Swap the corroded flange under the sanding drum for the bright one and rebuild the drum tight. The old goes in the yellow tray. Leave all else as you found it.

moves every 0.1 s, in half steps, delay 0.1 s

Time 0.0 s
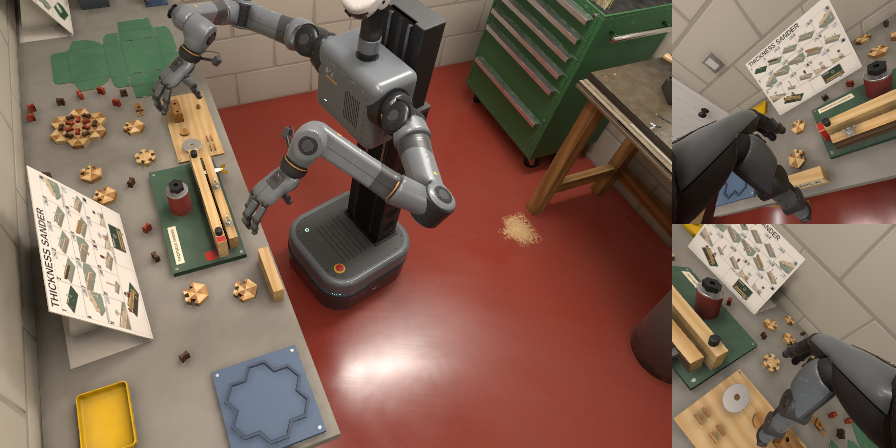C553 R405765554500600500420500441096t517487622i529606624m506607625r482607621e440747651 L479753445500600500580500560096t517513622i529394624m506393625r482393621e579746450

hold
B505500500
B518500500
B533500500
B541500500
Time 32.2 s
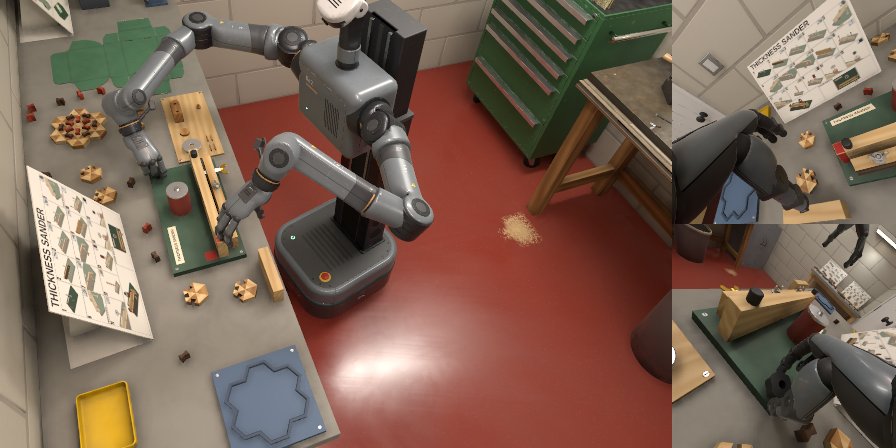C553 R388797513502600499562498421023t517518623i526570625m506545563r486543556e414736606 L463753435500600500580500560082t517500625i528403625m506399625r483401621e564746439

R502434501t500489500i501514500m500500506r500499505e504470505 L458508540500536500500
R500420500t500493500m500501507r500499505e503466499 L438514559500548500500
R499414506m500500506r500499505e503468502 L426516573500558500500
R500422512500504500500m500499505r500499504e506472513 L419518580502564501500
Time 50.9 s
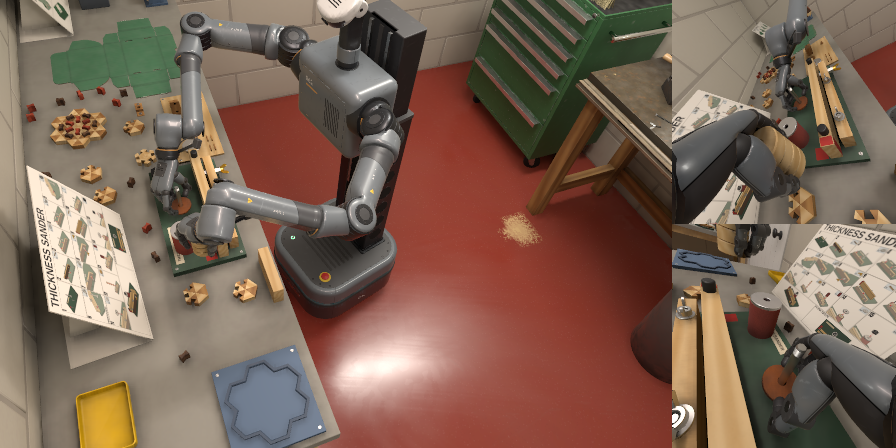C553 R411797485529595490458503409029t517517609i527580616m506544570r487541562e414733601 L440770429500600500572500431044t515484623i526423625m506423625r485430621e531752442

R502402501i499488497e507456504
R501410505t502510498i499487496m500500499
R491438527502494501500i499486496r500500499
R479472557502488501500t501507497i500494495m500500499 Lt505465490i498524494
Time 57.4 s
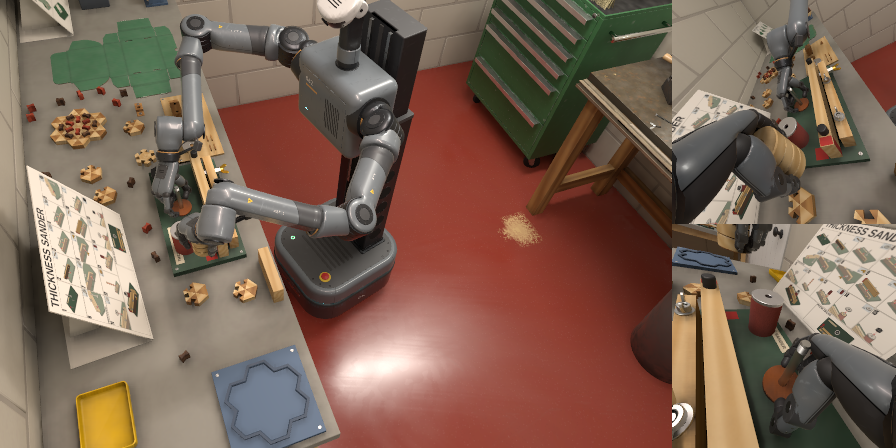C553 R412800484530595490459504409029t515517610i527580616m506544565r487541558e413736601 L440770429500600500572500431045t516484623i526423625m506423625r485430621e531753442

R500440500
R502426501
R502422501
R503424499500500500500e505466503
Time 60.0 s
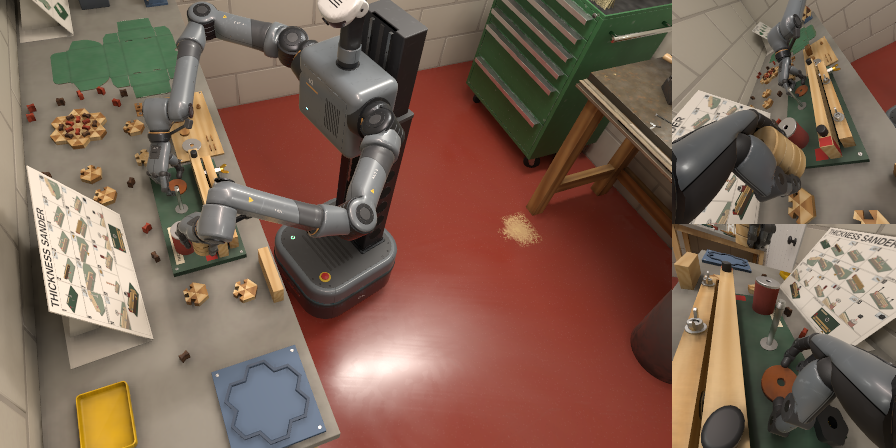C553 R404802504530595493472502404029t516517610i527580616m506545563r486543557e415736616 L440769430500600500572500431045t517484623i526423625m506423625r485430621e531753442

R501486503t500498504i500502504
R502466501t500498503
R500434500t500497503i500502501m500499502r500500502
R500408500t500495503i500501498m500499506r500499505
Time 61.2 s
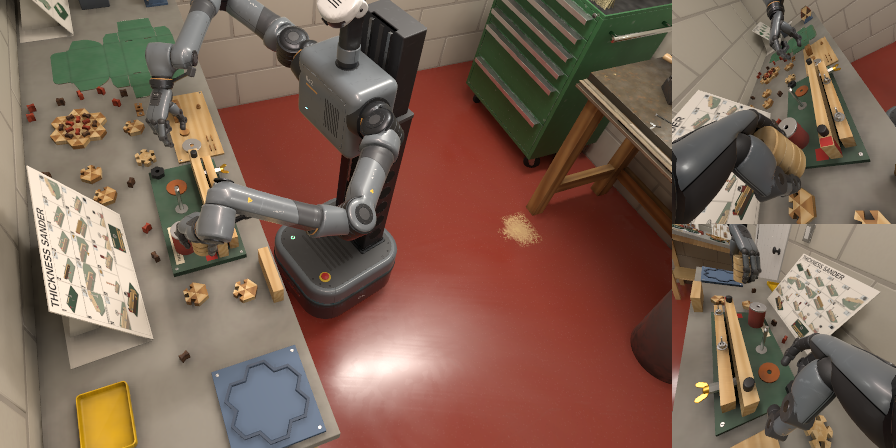C553 R406772532529595490460503408039t517508616i527584618m506543574r487540566e434720646 L440769430500600500572500431045t517484623i526423625m506423625r485430621e531753442

R507538592503512499500
R504574565 Lt504462489
R502596533501502498500
R500600512
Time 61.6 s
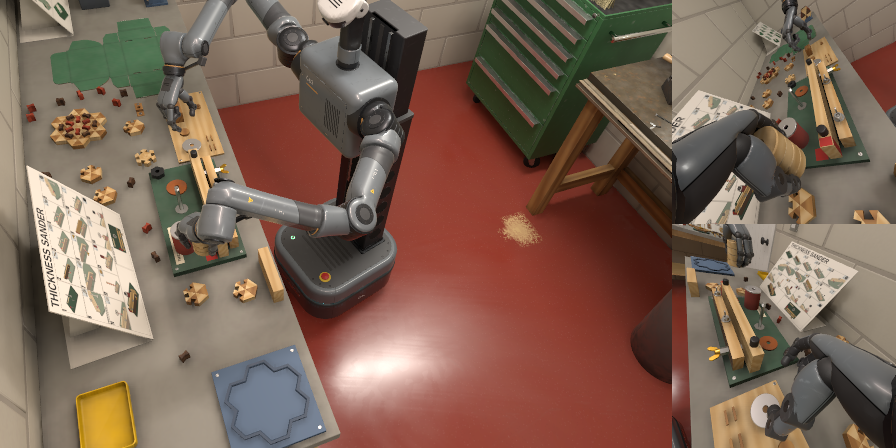C553 R407782549528595489454504411039t517508616i527584618m506544574r487540566e444719654 L440769430500600500572500431045t516484623i526423625m506423625r485430621e531753442

R501576503
R500546500
R500522500
hold
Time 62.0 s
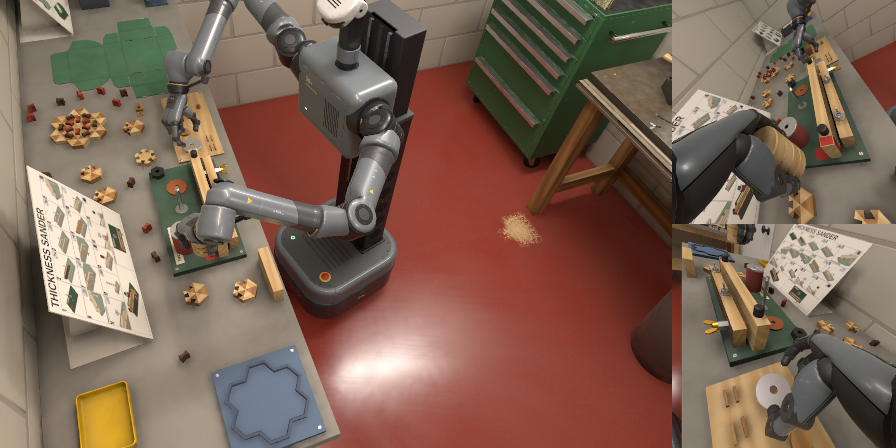C553 R407797549529595489454504412039t517508616i527584618m506544574r487540566e441721652 L440769430500600500572500431045t516484623i526423625m506423625r485430621e531753442

hold
R500500500 Lt505463489i498524494
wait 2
Ri500502501
Rt500496503i501506504
Rt500488506i501514506
R502500501t500483505i502517504
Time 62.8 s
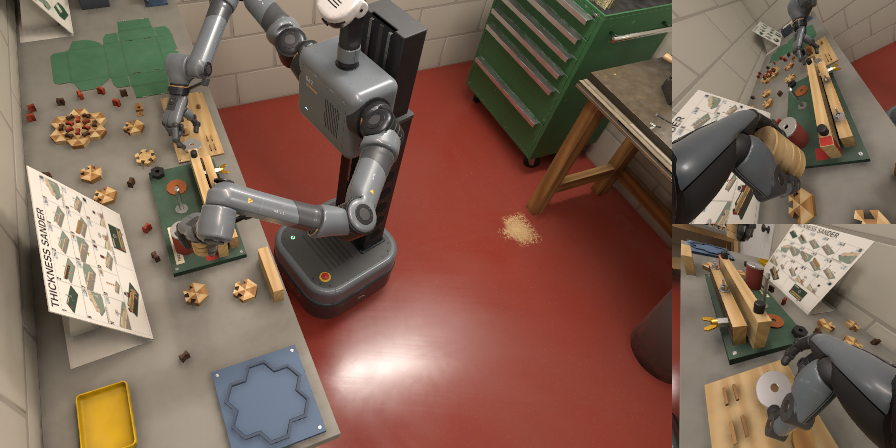C553 R407797549529595489453504412044t517505618i528589621m506544574r487540566e441721652 L440769430500600500572500431045t516484623i526423625m506423625r485430621e531753442

Rt500485502i501513501
Rt500491500
hold
hold
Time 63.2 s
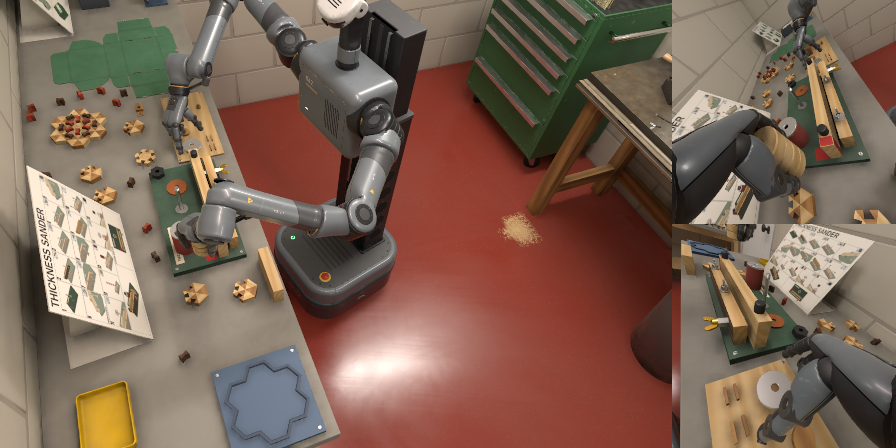C553 R407797549529595489453504412070t517487622i529605624m506544574r487540566e441721652 L440769430500600500572500431045t516484623i526423625m506423625r485430621e531753442

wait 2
R498510499t500510502i499492502
R499520497t500515502i499486502
R501524498498502499500t500516501i499485501
R501522498t500511500i499490500
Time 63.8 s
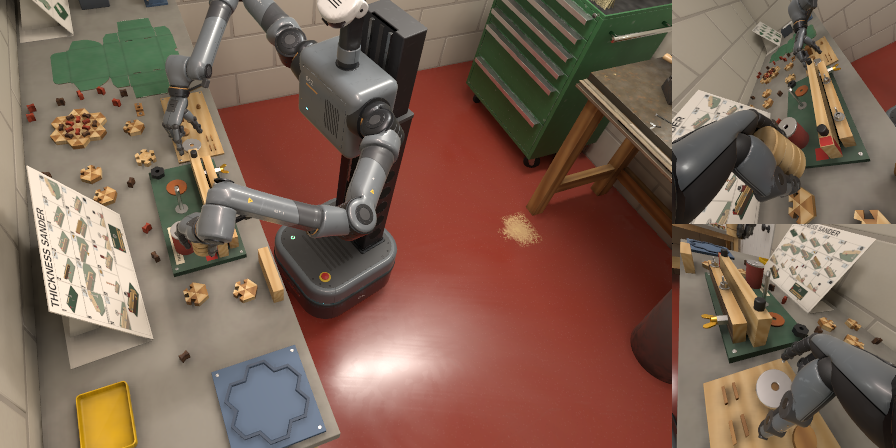C553 R407800549529595489453504412053t517499624i528594626m506544574r487540566e440722652 L440769430500600500572500431045t516484623i526423625m506423625r485430621e531753442

R500514500t500510500i499491500
Rt500507500i499490500
Rt500507500i499490500
Rt500503500i500497500
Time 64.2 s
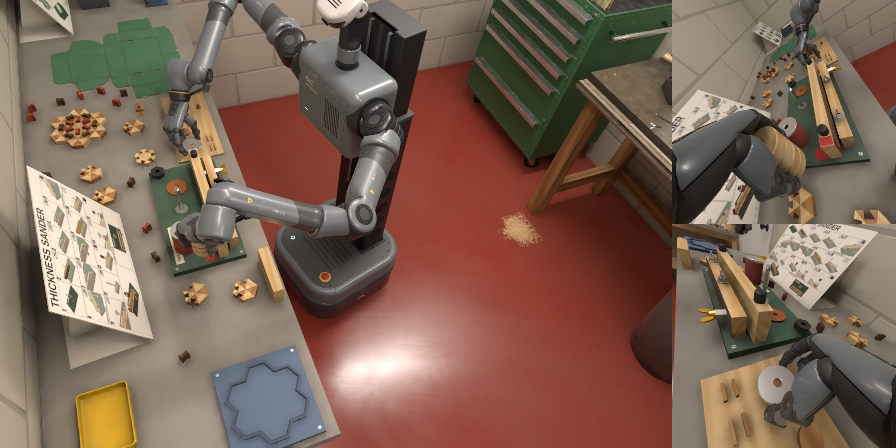C553 R407803549529595488453504412037t517510624i527582626m506544574r487540566e440723651 L440769430500600500572500431045t516484623i526423625m506423625r485430621e531753442

Rt500507500i499494499
Rt501524497i498478496m500500498r500500498
Rt503539491i497464489m500500497r500500497
Rt505542488i497461486m500500497
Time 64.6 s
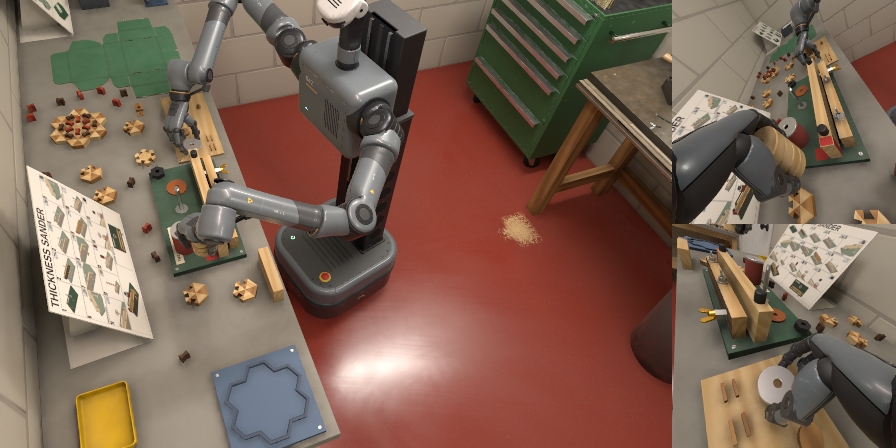C553 R407803549529595488453504412033t516511624i527580625m506544573r487540565e440723651 L440769430500600500572500431045t516484623i526423625m506423625r485430621e531753442

Rt506544487i496458485m500500497r500500497
Rt508543487m500500497r500500497
R500500500t508540489i497461487m500500497r500500497
R500494500t508534492i497466490m500500497r500500497
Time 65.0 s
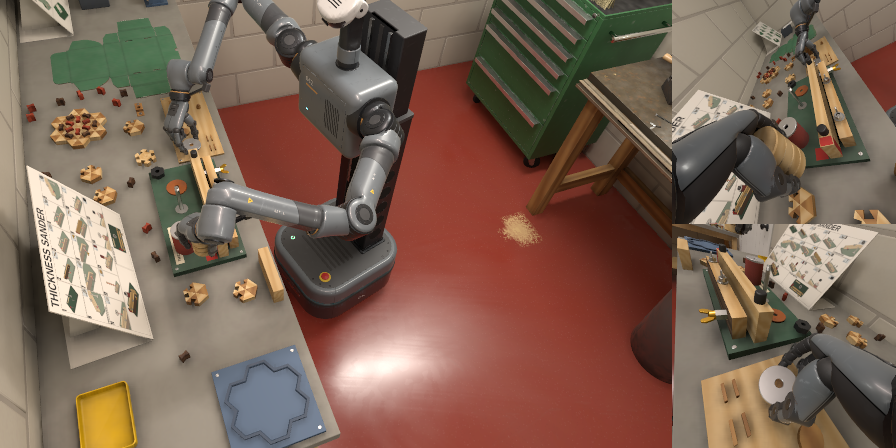C553 R407803549529595488453504412032t513513623i526579625m506544569r487540561e440723651 L440769430500600500572500431045t516484623i526423625m506423625r485430621e531753442

R500482500t509527495i498473493m500500497
R500460500t508519497i498480496m500500497r500501497
R502436501t507515498i498485497m500500497
R502412501t504514499i498486498m500501498
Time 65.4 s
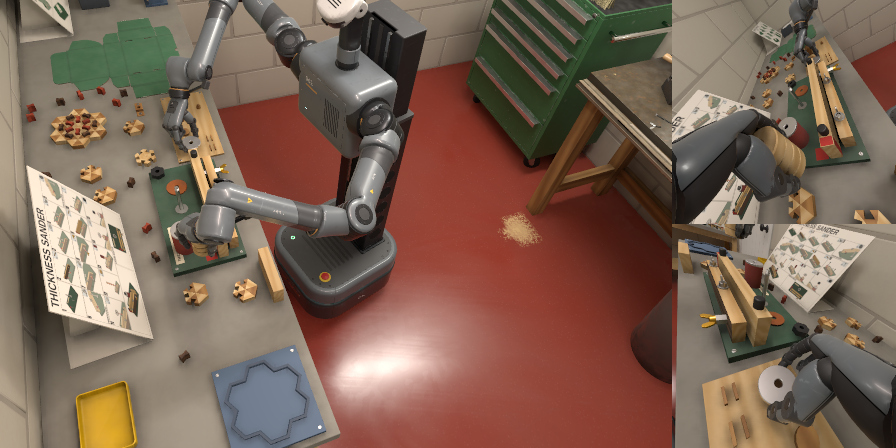C553 R407797549529595488453503412033t516512624i527580625m506544565r487541558e442720653 L440770430500600500572500431045t516484623i526423625m506423625r485430621e531753442

R500396496t503521497i498480496r500502499
R501398475500498500500t503532493i497469492
R501412450t505543488i497459486
R502446420499498497500t506544487i497458485
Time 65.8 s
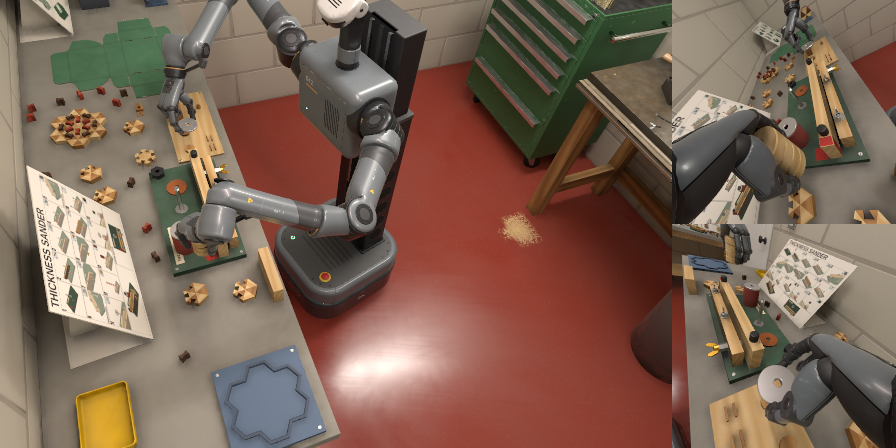C553 R407775545528595488453503412033t516512623i527580625m506545564r486543557e442719652 L440769430500600500572500431045t516484623i526423625m506423625r485430621e531753442

R502478397499496497500e424514435
R503498386t509541488i497460486e422514420 Lt506463489i498525494
R504502385498498499500t509536491i497465489m500500499e430514413
R505504387498498499500t508530494i497470492
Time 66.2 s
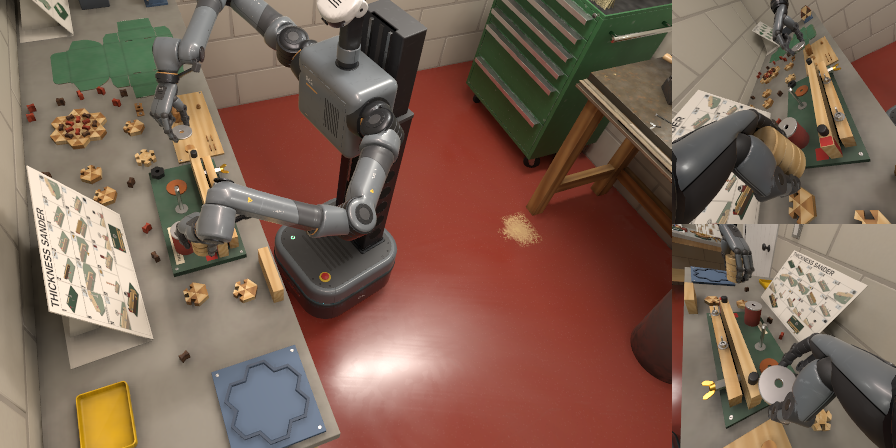C553 R408771523530595489455504411032t514513623i527579625m506545564r486543557e426722635 L440770430500600500572500431045t516484624i526423625m506423625r485430621e531753442

R505502387498498499500t507525496i498475495
R503502386497498498500t506521497i498479496
R502504388t505519498i498480497
R503508400497498501500t504520497
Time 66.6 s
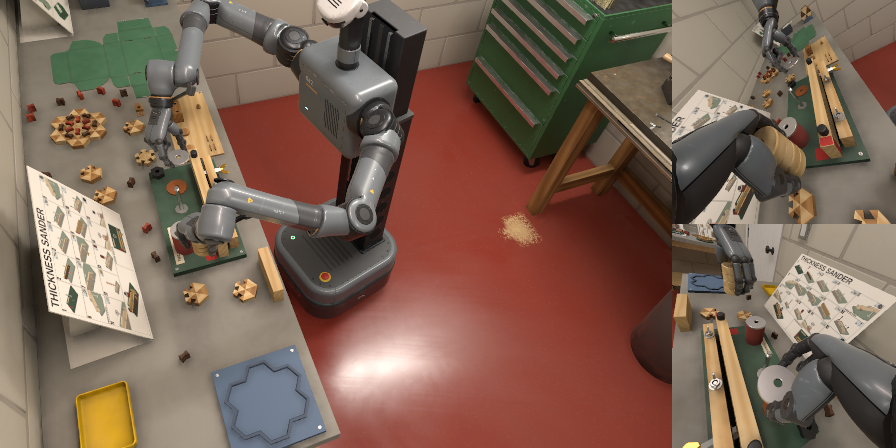C553 R409771499532594489457505410034t518512624i527580625m506545563r486543557e416726613 L440769430500600500572500431045t517484624i526423625m506423625r485430621e531753442

R503512419t503528495i497473494
R502520453t504538491i497464489e494506455
R498524483497500501500t505542488i497459486
R498516496t506542488
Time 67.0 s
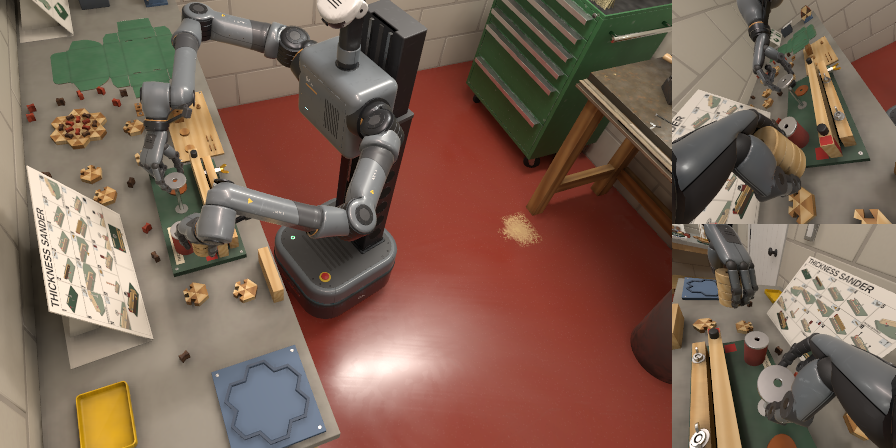C553 R410775484532594489458504409033t516513624i527580625m506545563r486543557e414728602 L440770429500600500572500431045t517484624i526423625m506423625r485430621e531753442

R499508502t507541488i497460486
Rt508538490i497463488
Rt507533493i497467491
R500500500t507527495i498472493
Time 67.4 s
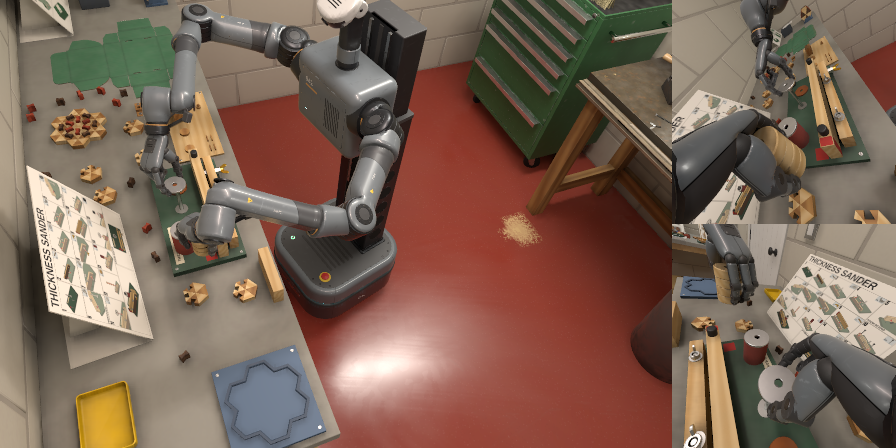C553 R410776484532594489458503409033t516513624i527580625m506545563r486543557e414729602 L440769430500600500572500431045t517484624i526423625m506423625r485430621e531753442

Rt506523496i498476495
Rt505518498i498481497
R502504501502500501500t504518498i498482497
R503506502t503523496i498477495
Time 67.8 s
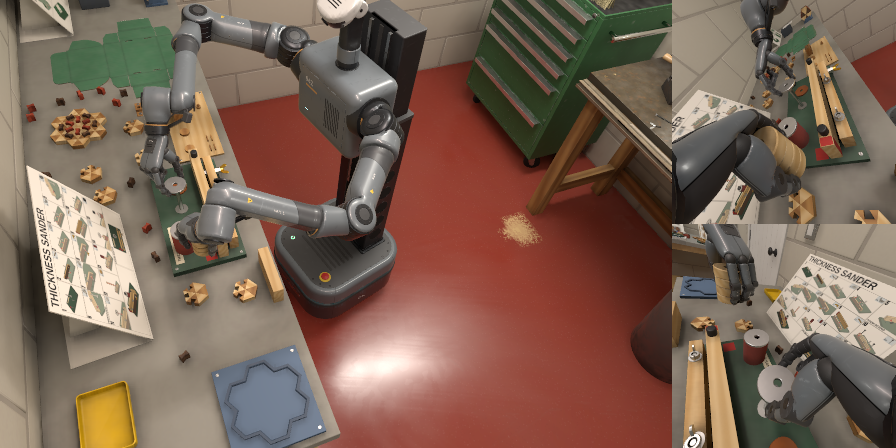C553 R409777484532594489458503409034t518511624i527580625m506545563r486543557e414729602 L440769430500600500572500431045t517484624i526423625m506423625r485430621e531753442

R503506502t503533493i497469492
R502506501501500498500t504540489i497462487
R500508500t506542488i497459486
R500508500i497460486
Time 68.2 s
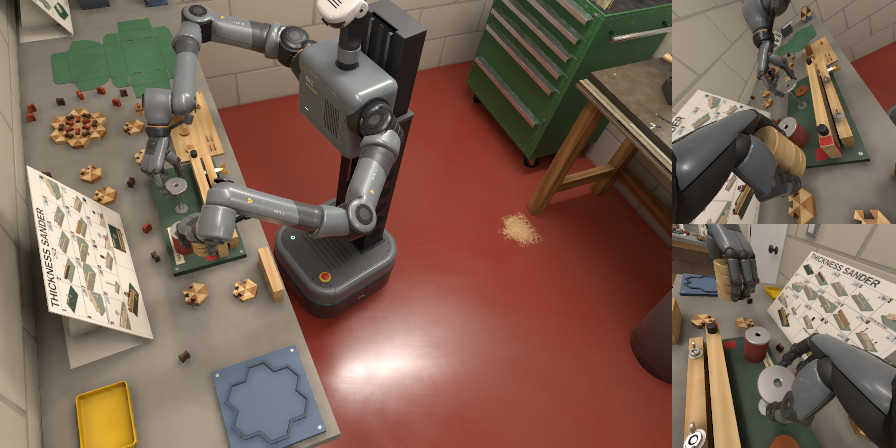C553 R410778484533594490458504409033t516513623i527579625m506545563r486543557e414729602 L440769430500600500572500431045t517484624i526423625m506423625r485430621e531753442

R500506500t508539490i497462488
R502504501t507535492i497466490
R502504501t506529494i497471492
R499504502t506524496i498476495
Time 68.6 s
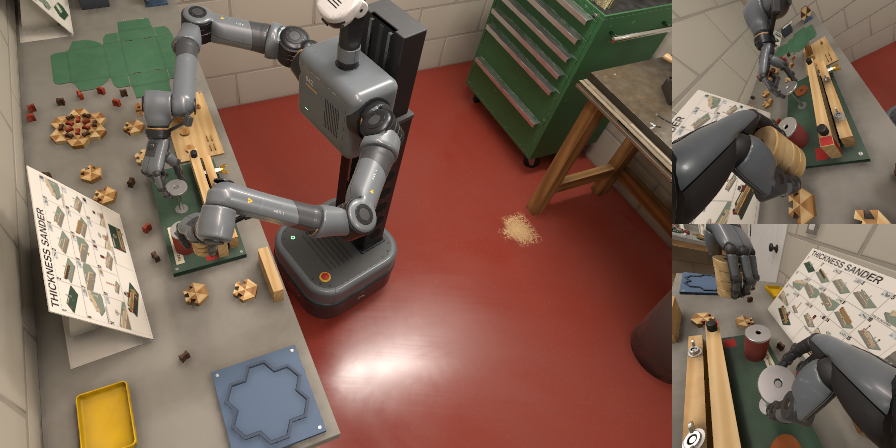C553 R410780484533594490458505409033t516512624i527580625m506545563r486543557e414730602 L440769430500600500572500431045t517484624i526423625m506423625r485430621e531753442

Rt505521497i498479496
Rt504520497i498480496
Rt503521497i498479496 Lt504463489
Rt504528495i498473494
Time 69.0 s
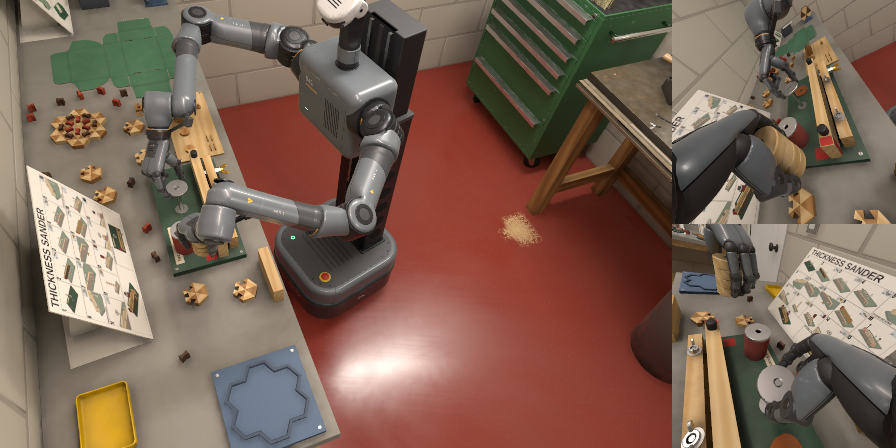C553 R410780484533594490458505409034t518512624i527580625m506545563r486543557e414730602 L440770430500600500572500431045t517484624i526423625m506423625r485430621e531753442

R502500501t505538490i497463488
R500514500t505541489i497461487
R500530500
R500554500t506539490i497462488
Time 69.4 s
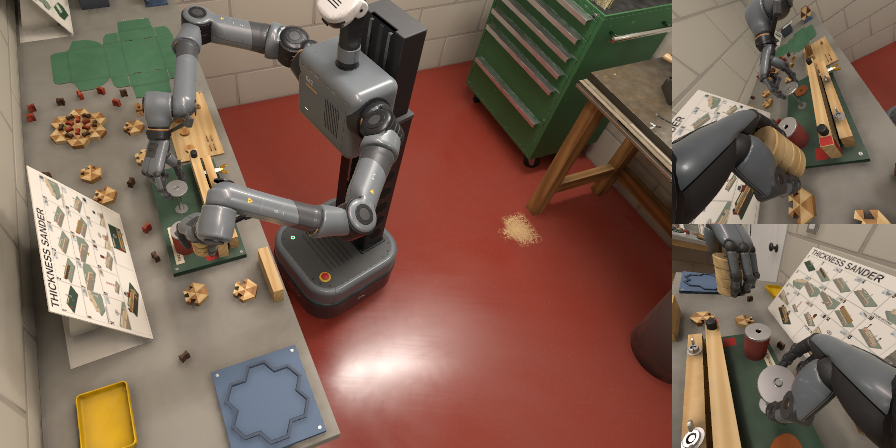C553 R410782484533594490458505409033t516513623i526579625m506545563r486543557e414731602 L440769430500600500572500431045t516484623i526423625m506423625r485430621e531753442

R500572500t507536491i497465489
R500570500t507531493i497469491e498524496
R500556500t507527495i498473494
R502536501t506525496i498476495
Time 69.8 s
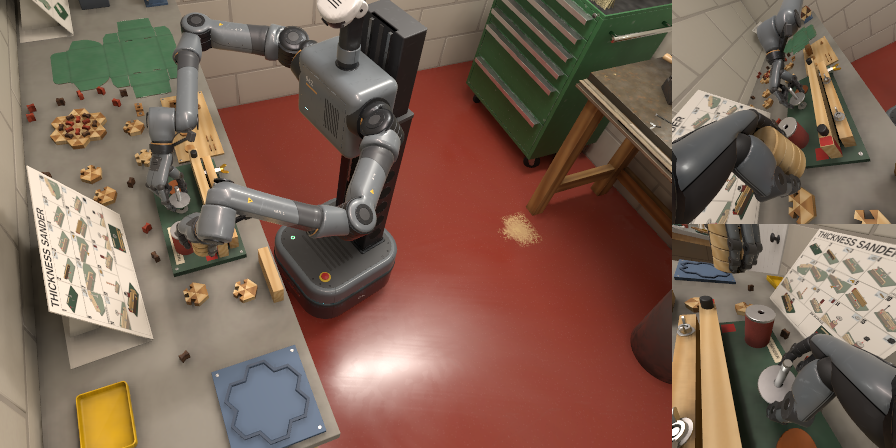C553 R410796484533594490459505409033t516512624i526579625m506545563r486543557e413737600 L440769430500600500572500431045t516484623i526423625m506423625r485430621e531753442

R502522501t505523496i498477495
R500510500i498478495
R500504500t504524496i498476495
Rt504530494i498471493
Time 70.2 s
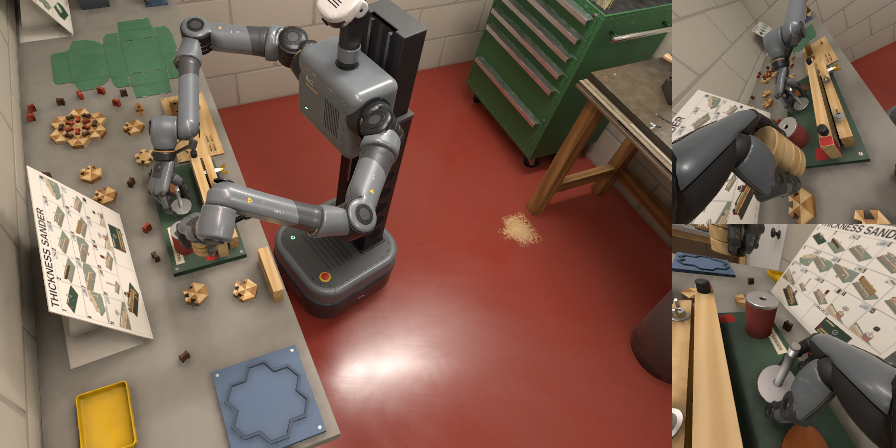C553 R410801484533594490458504409034t518512623i527580625m506545563r486543557e413738600 L440769430500600500572500431045t516484623i526423625m506423625r485430621e531753442

Rt504535492i497467490
Rt503527495i498474494
R500502500502498501500t501509499i499491499
R500502500502496501500t501499500i500501500
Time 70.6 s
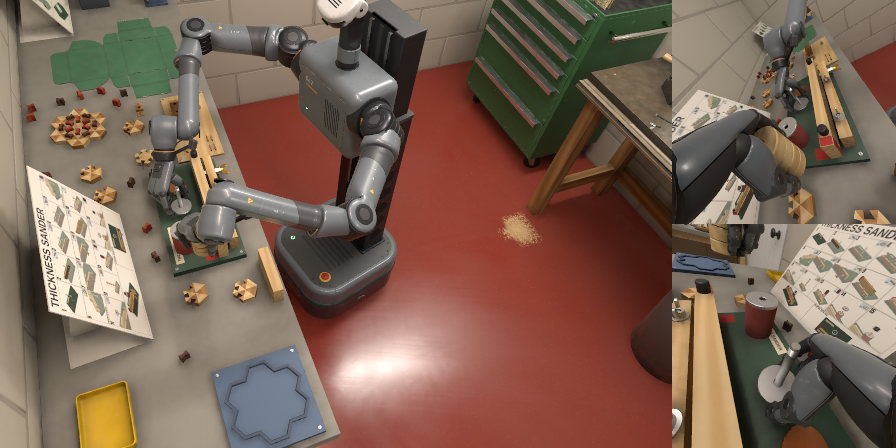C553 R410801484533594490458504409034t517512623i527579625m506545563r486543557e413738600 L440769430500600500572500431045t516484623i526423625m506423625r485430621e531753442

Rt501499500i500502500
R500500500t501499500i500502500
R500488500t500499500i500503500
R500472500t500495500i500506500m500500502r500499502
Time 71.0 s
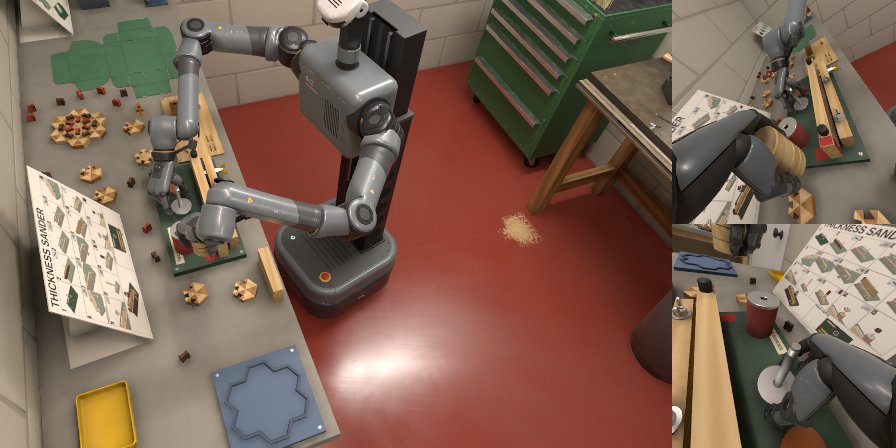C553 R410800484532594491460505409038t518509623i527582625m506545563r486543557e413738600 L440769430500600500572500431045t516484623i526423625m506423625r485430621e531753442

R502444501i501506500m500500506r500499505
R502420501i500503500m500499508r500498506 L501498503
R500410500t500499500m500499507r500498506e505460507 L497498510
R501414503t500501500m500500505r500499505e506460506 L491498520
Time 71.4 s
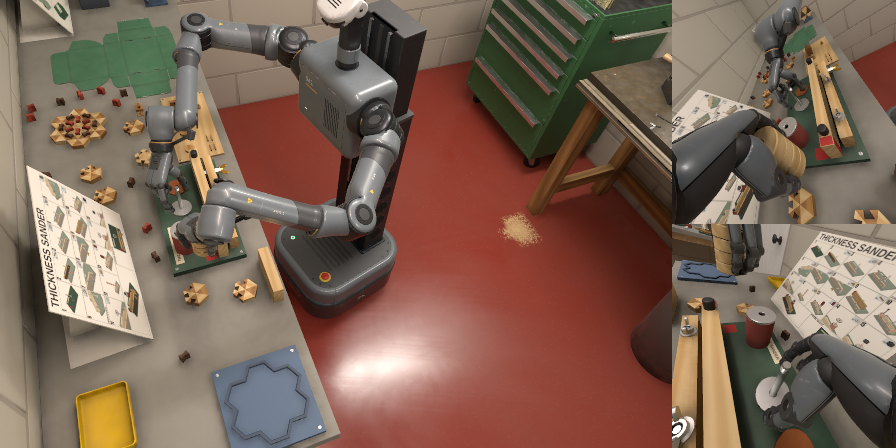C553 R410787484532594491460505409045t517504623i527587625m506544570r487541562e414732601 L440769430500600500572500431045t516484623i526423625m506423625r485430621e531753442

R494422522501500503500m500500504e507464520 L480498539
R487434546503500506500r500500502 L470498559
R475458578505502512500t499500500 L463496576
R467484605506504517500 L459496587
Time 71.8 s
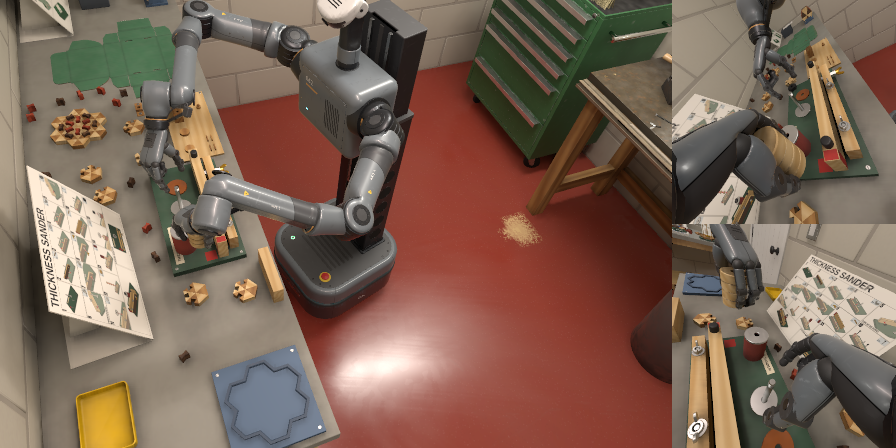C553 R408772491529595492459504409043t517505623i527587625m506543575r487540566e416725610 L434769439501600500572500431045t516484623i526423625m506423625r485430621e527754443

R465498616505504519500 L458496589
R466502619508502518500 L456496588
R465502616508502518500 L456496588
R466502614508504518500 L456496588
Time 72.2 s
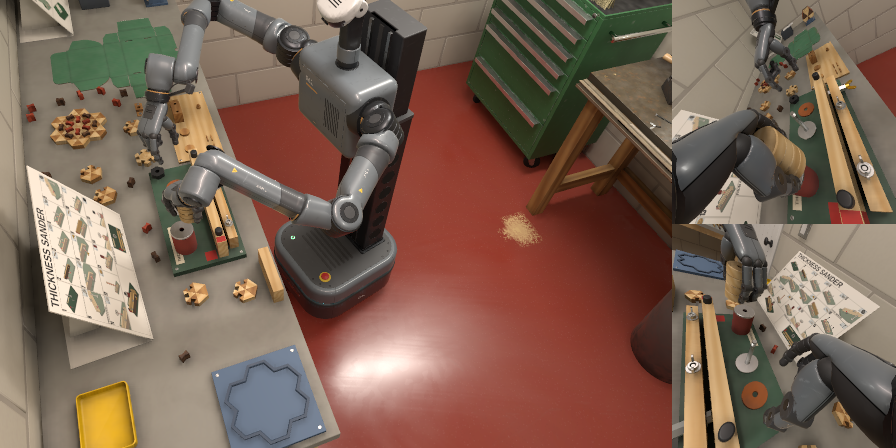C553 R399771516514599495456502410044t517505623i527587625m506543575r487540566e424723632 L424769459501600500572499431045t516484623i526423625m506423625r485430621e519755447

R467502608507504516500 L458498589
R472502597507502516500 L459498587
R480500571505502512500 L465510572
R487500543505502507500 L472520553
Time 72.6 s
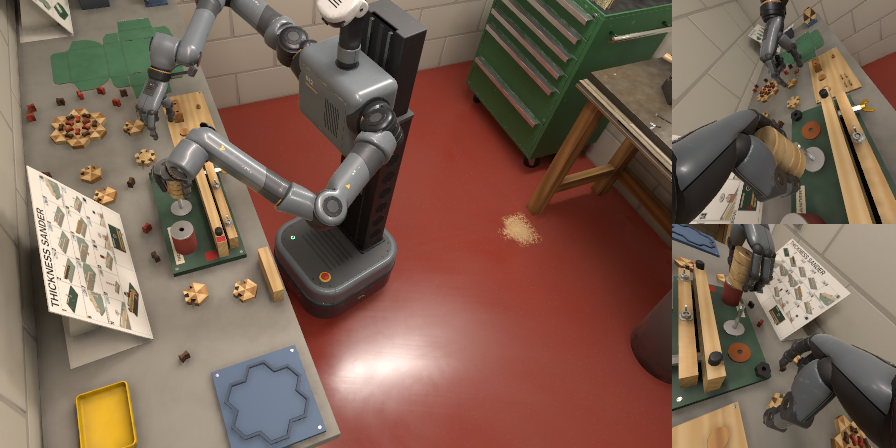C553 R392771538502600499454500411044t517505623i527587625m506543575r487540566e435720646 L415769477501600500572499431045t516484623i526423625m506423625r485430621e510755452

R494500518 L486524529e492506507
L496520507
R500500500 L501512498
hold
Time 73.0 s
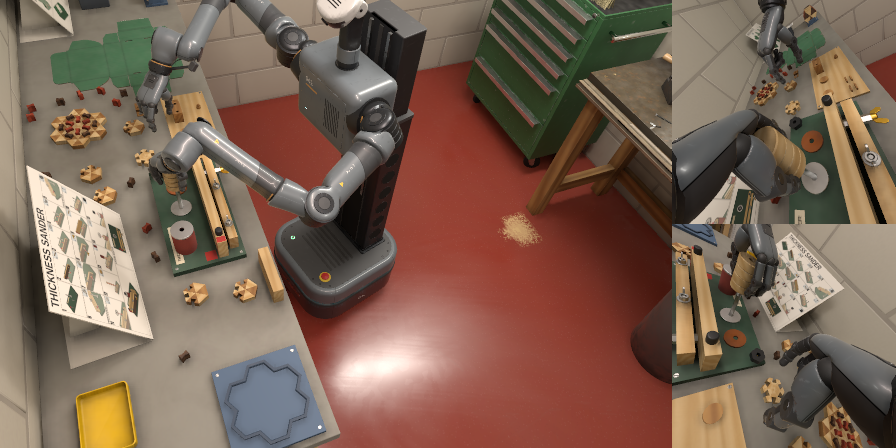C553 R391771542500600500453500412044t517505623i527587625m506543575r487540566e436720647 L412773482501600500572499431045t516484623i526423625m506423625r485430621e510757453

hold
hold
hold
hold
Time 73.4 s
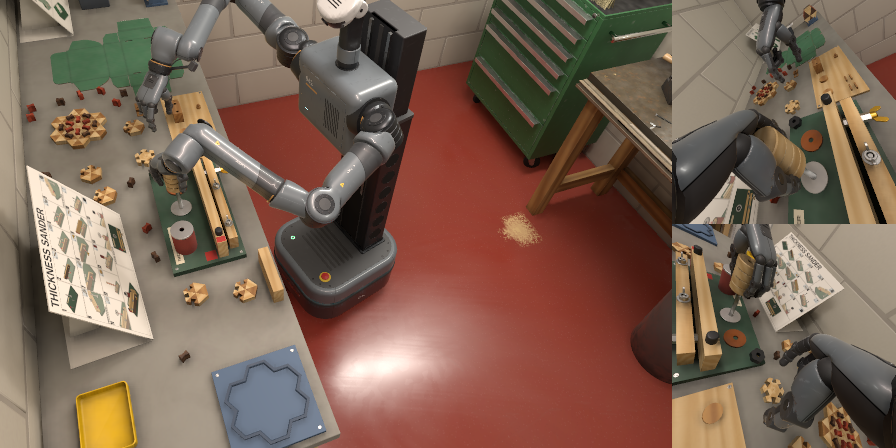C553 R390771542500600500453500412044t517505623i527587625m506543575r487540566e436720647 L412774483500600500572500431045t516484623i526423625m506423625r485430621e510757453

L500502500
L500504500
L500508500
L500508500
L500506500
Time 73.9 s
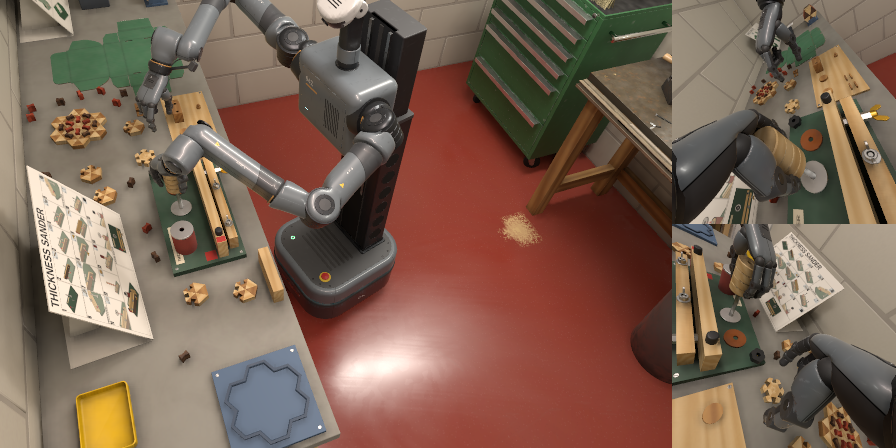C553 R391771542500600500453500412044t517505623i527587625m506543575r487540566e436720647 L412775482500600500572500431045t516484623i526423625m506423625r485430621e510758453

L500506500
L500506500
L502508501
L502506501
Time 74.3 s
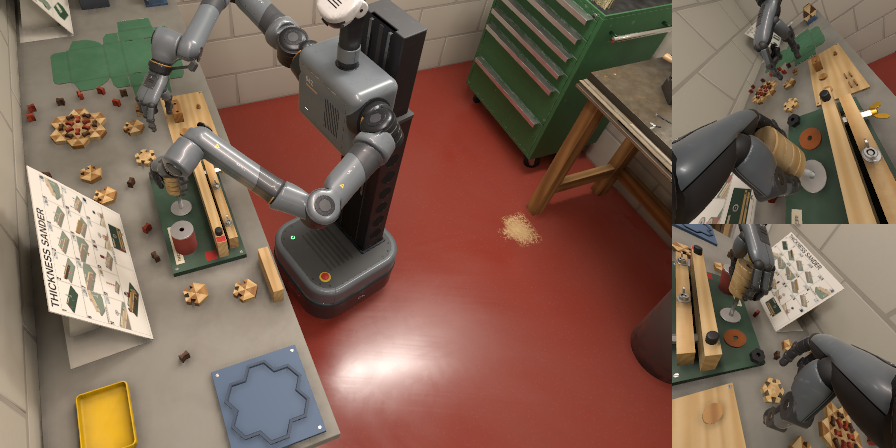C553 R391771542500600500453500412044t517505623i527587625m506543575r487540566e436720647 L412777482500600500572500431045t516484623i526423625m506423625r485430621e510758453

hold
L501500498
hold
hold
L500512500
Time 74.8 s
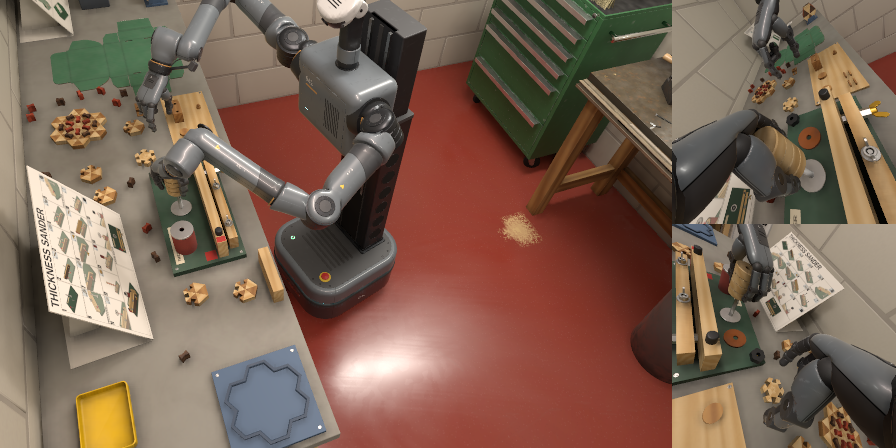C553 R390771542500600500453500412044t517505623i527587625m506543575r487540566e436720647 L412777483500600500572500431045t516484623i526423625m506423625r485430621e510759453

L500528500
L500548500
L500564500
L500566500
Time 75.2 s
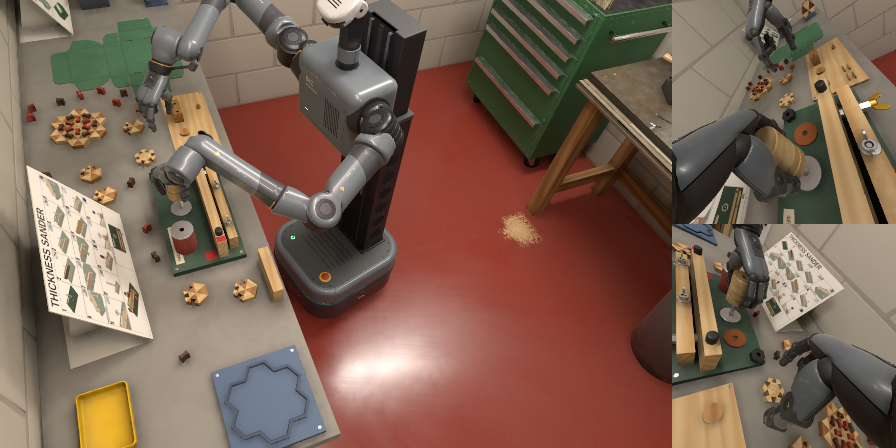C553 R391771542500600500453500412044t517505623i527587625m506543575r487540566e436720647 L412787483500600500572500431045t516484623i526423625m506423625r485430621e512764453

L500556500
L500540500
L503526499
hold
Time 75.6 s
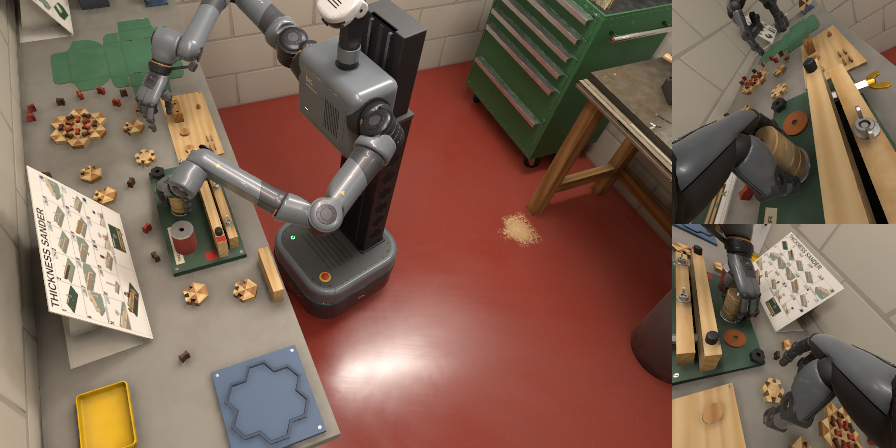C553 R390771542500600500453500412044t517505623i527587625m506543575r487540566e436720647 L412797483500600500572500431045t516484623i526423625m506423625r485430621e513768454

L500502500
hold
hold
L500500500500498500500t504472493i499519496m499511497
L500500500500496500500t501490499i500506499m500504499
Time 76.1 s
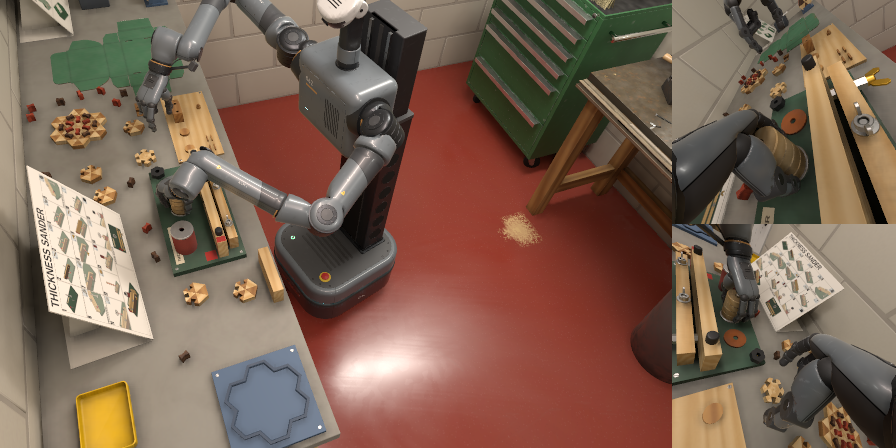C553 R391771542500600500453500412044t517505623i527587625m506543575r487540566e436720647 L412797483500600500573500431045t516484623i526423625m506423625r485430621e513768454

Lt500501500i500499500m500499500r500499500
L501498498t500501500i500499500m500499500r500498500
L501490498t500501500i500498500m500498500r500497500
L500478500t500502500i500498500m500498500r500497500
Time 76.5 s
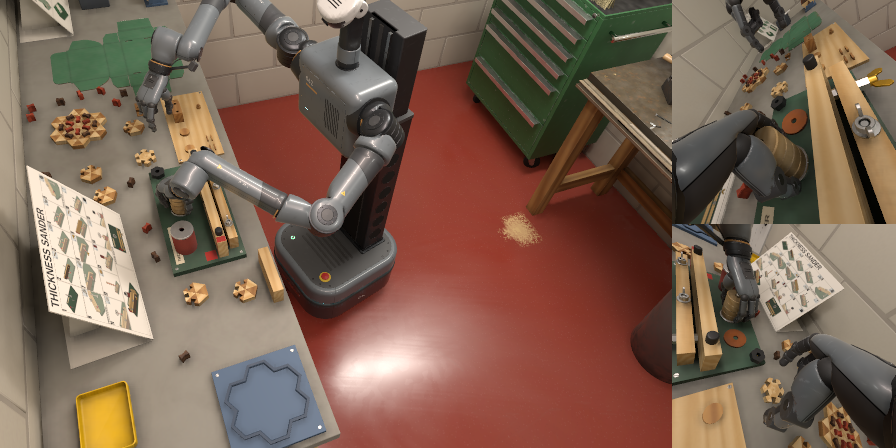C553 R390771542500600500453500412044t517505623i527587625m506543575r487540566e436720647 L412797482500600500573500432050t516486624i527420625m506421625r485428621e514768454

L502456501t500506500i500495500m500495500r499493500
L502438501t501510500i501490500m500490500r499486500
L500430500t501512500i501486500m500486500r498481500
L501430498t500514500i501487500m500484500r498482500
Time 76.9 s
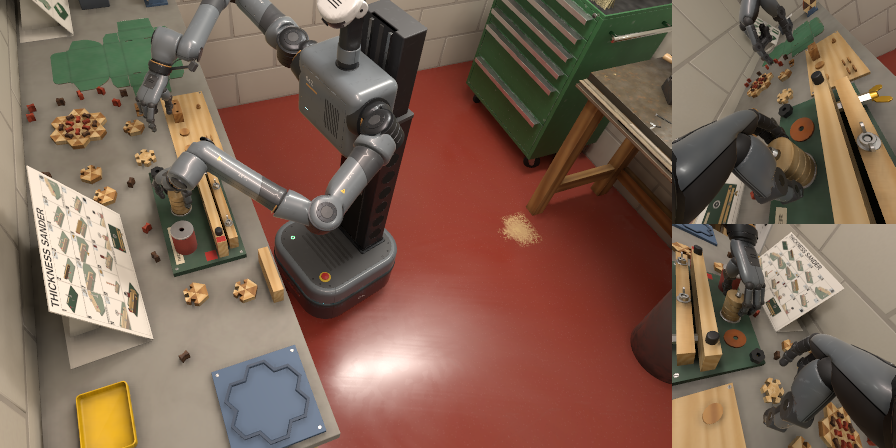C553 R391771542500600500453500412044t517505623i527587625m506543575r487540566e436720647 L412785482500600500573500432069t517496624i528410625m506410625r484414621e512763453

L504434486t500510500i501491500m500490500r499487500
L509440468i500496500e502464489
L517460438
L522480411
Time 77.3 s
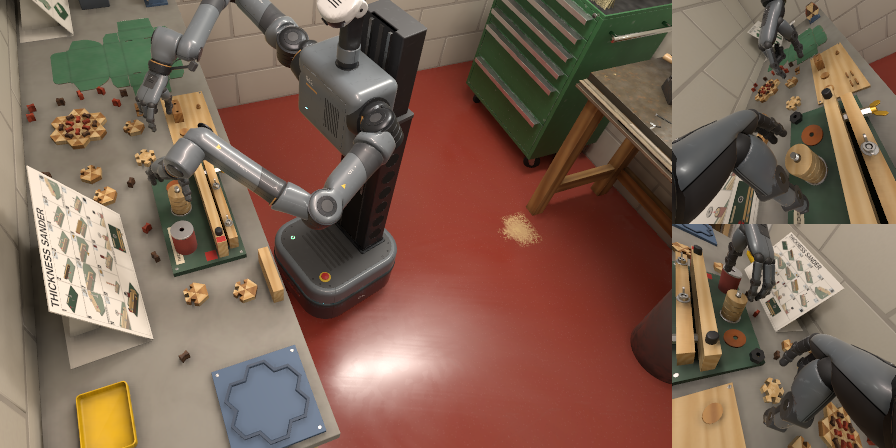C553 R390771542500600500453500412044t517505623i527587625m506543575r487540566e436720647 L414772475500600500574500432089t517506624i528401625m506401625r483401622e512756451

L526492399500502500500
L525496401
L520510417500502500500
L515522437
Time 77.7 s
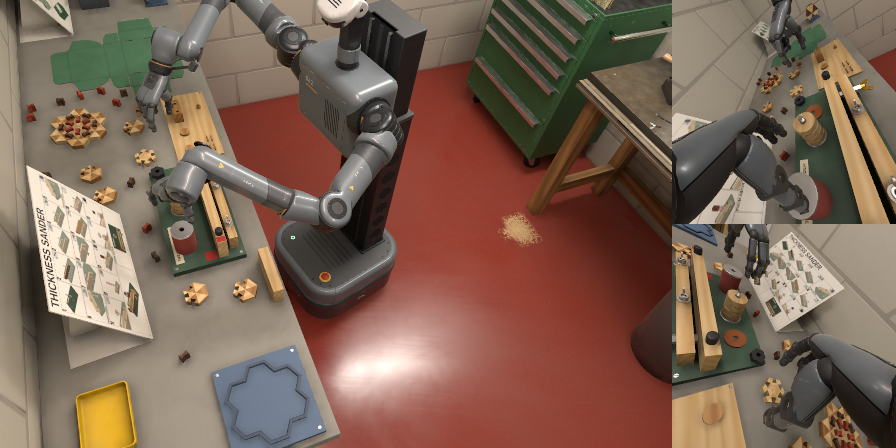C553 R391771542500600500453500412044t517505623i527587625m506543575r487540566e436720647 L419772455500600500573500431089t517506624i528401625m506401625r483401622e517755448

L508528466
L503524490
L500514500
hold
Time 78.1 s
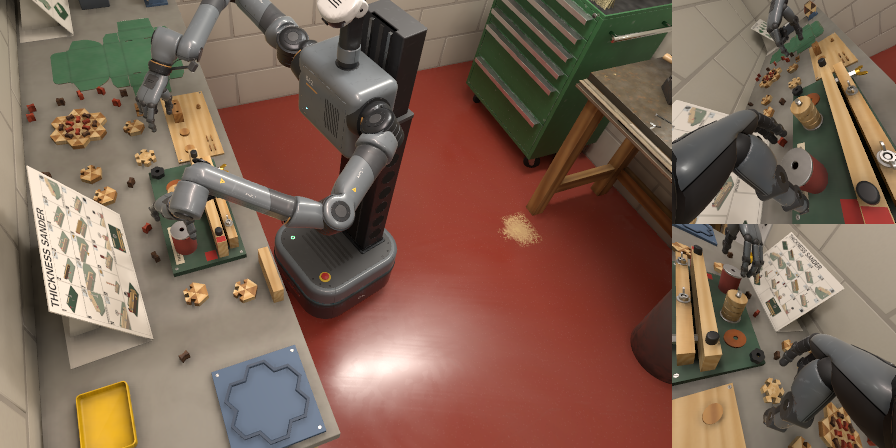C553 R391771542500600500453500412044t517505623i527587625m506543575r487540566e436720647 L420777450500600500572500431089t517506624i528401625m506401625r483401622e518756448

hold
hold
L502522501t500498500i500502500m500502500r500501500
L502544504t500492500i499507500m500508500r501507499
L502554501t500489500i499511500m500511500r501510499
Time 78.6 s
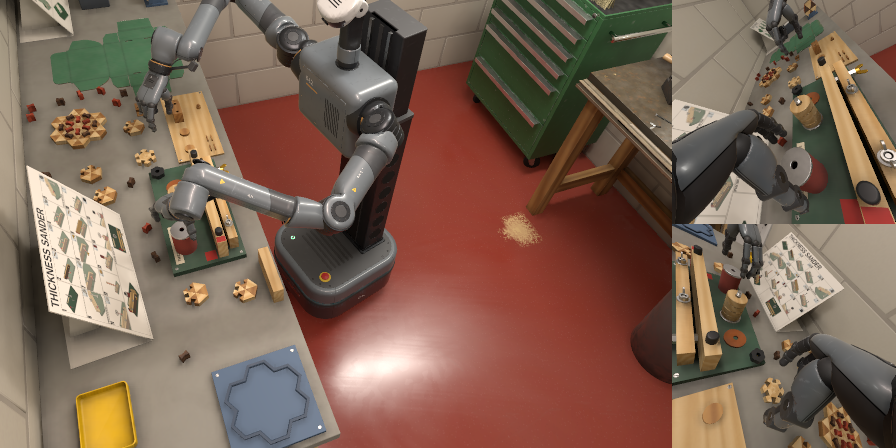C553 R391771542500600500453500412044t517505623i527587625m506543575r487540566e436720647 L421780451500600500573500431086t517504624i528403625m506402625r483402621e519759448

L500550500t500490500i499510500m500511500r501511500
L500530500t500490500i499510500m500512500r501512500
L502510501t500501500i500499500m500500499r500505500
Lt500496500i500501500m500501500r500504500
